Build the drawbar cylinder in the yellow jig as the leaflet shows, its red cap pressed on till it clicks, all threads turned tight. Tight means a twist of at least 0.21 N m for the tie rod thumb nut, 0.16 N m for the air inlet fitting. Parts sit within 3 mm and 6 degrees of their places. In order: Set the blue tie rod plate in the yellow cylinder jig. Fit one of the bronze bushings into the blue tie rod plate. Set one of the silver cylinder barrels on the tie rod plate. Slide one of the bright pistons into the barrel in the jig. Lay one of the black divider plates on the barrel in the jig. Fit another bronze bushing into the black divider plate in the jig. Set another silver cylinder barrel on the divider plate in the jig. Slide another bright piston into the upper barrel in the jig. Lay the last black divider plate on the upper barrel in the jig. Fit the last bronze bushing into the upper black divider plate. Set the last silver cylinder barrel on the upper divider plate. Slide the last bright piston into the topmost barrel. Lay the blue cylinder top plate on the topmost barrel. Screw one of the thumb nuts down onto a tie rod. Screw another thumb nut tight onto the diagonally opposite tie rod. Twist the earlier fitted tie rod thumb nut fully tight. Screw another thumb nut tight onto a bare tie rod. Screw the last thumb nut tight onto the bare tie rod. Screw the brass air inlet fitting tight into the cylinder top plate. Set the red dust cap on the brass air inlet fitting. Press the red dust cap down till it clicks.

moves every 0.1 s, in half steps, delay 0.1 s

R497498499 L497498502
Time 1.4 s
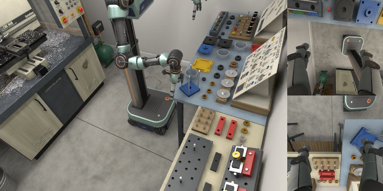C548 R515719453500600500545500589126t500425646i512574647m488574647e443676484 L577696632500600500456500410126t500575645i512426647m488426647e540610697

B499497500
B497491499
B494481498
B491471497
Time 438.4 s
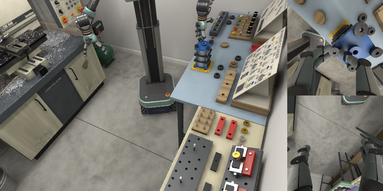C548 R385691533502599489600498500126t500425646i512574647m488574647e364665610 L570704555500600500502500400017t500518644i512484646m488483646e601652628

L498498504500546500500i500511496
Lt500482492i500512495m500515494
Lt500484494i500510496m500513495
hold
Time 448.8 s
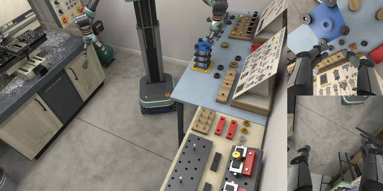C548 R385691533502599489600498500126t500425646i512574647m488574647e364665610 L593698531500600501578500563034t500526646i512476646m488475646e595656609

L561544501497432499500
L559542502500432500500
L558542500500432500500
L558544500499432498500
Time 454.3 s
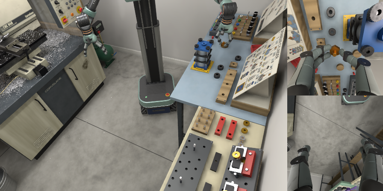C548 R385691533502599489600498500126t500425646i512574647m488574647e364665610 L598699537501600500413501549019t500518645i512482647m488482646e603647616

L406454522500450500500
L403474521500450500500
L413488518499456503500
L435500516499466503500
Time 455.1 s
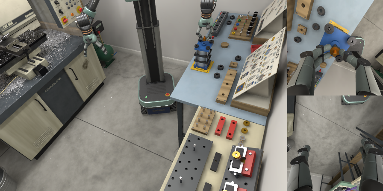C548 R385691533502599489600498500126t500425646i512574647m488574647e364665610 L574695542500600500400500507019t500518645i512482647m488482646e595658616

hold
hold
hold
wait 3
L499506503
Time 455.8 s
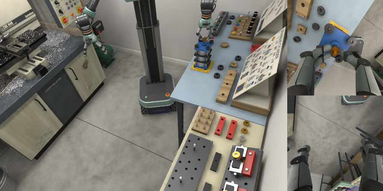C548 R385691533502599489600498500126t500425646i512574647m488574647e364665610 L574696542500600500400500507019t500518645i512482647m488482646e594659616

L498516501i500513496m500512496
L498518501
L499514503
L499510503
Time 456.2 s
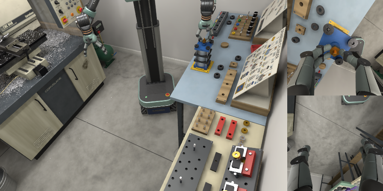C548 R385692533502599489600498500126t500425646i512574647m488574647e364665610 L574699542500600500400500507019t500518645i512482647m488482646e592661617

L499510503
hold
hold
hold
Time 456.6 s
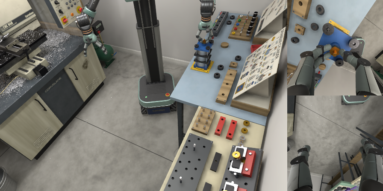C548 R385691533502599489600498500126t500425646i512574647m488574647e364665610 L574700542500600500400501507019t500518645i512483647m488482646e592662617

L501498502
L501496502500508500500
L501496502500544500500
L499496503500584500500
L502496503500604500500
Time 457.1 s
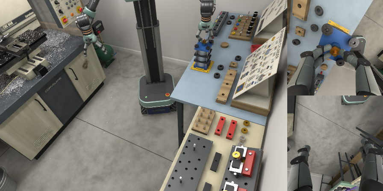C548 R385692533502599489600498500126t500425646i512574647m488574647e364665610 L574700542500600500408501538018t500518645i512483647m488482646e592661617

L502496503500606500500
L501496502500608500500
L501496502500608500500
L501496502500610500500
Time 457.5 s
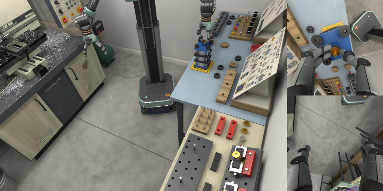C548 R385691533502599489600498500126t500425646i512574647m488574647e364665610 L574700542500600500452500588018t500518645i512483647m488482646e592661617

L501498502500610500500
L501496502500608500500
L501496502500608500500
L501498502500610500500
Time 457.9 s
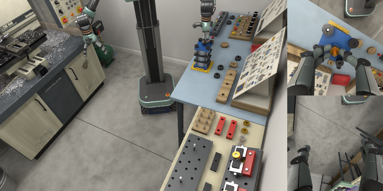C548 R385691533502599489600498500126t500425646i512574647m488574647e364665610 L574700542500600500530500596018t500518645i512483647m488482646e593661617

L501496502500608500500
L501496502500608500500
L500498500500608500500
L500496500500608500500
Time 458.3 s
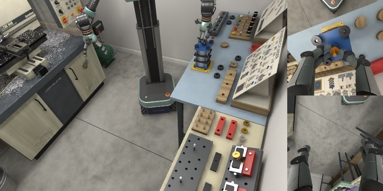C548 R385691533502599489600498500126t500425646i512574647m488574647e364665610 L574700542500600500589500545018t500518645i512483647m488482646e593661617

L500496500499606498500
L500498500499610498500
L498496501500610500500
L498496501500608500500
